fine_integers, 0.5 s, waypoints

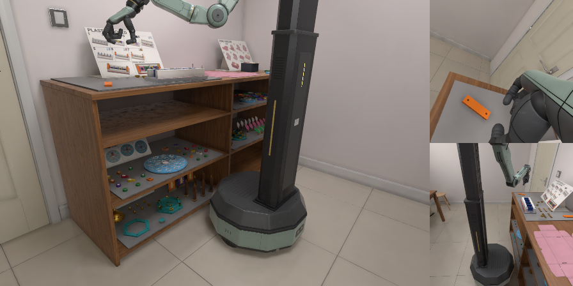R 443 566 1062, 0 -1 -100, 38 92 -1, 26, tips 22 25 129, 22 88 130, 8 52 89, -13 48 79. Base. Camera -679 1173 1045, 62 -70 -35, -74 -67 2
44266,56612,106235,6138,30803,-103,2585,2185,2498,12890,2221,8757,13005,796,5230,8871,-1333,4826,7909,0,0,0

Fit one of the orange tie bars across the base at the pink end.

44567,64544,107587,6768,30696,12,2712,2185,2398,12890,2221,8857,13005,795,5232,8994,-1333,4826,8009,0,-1,0
